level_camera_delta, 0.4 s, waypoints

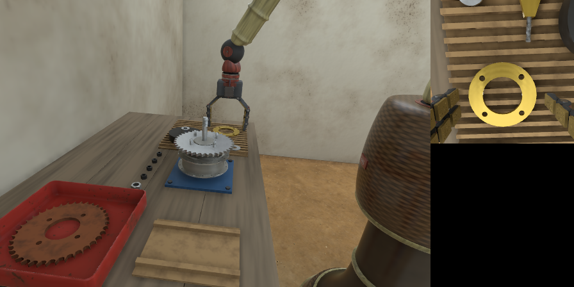R 64 321 905, 1 100 0, -100 1 9, 122. Camera 356, 2 40 92, 100 -6 0

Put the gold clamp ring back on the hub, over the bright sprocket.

R498500498500500500500
